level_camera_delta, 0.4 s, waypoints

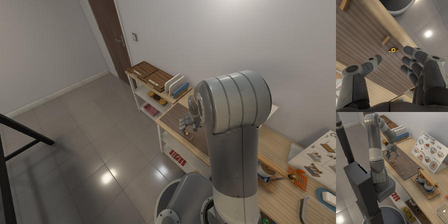R 157 722 410, 1 100 -1, -100 1 1, 54, tips 0 -40 175, 30 38 178, 0 38 178, -30 38 178. Base. Camera 835, 0 79 61, 100 0 0

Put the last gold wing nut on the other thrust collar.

R496568503501478500501t500499500i500500500m500500500r500500500 B500500500
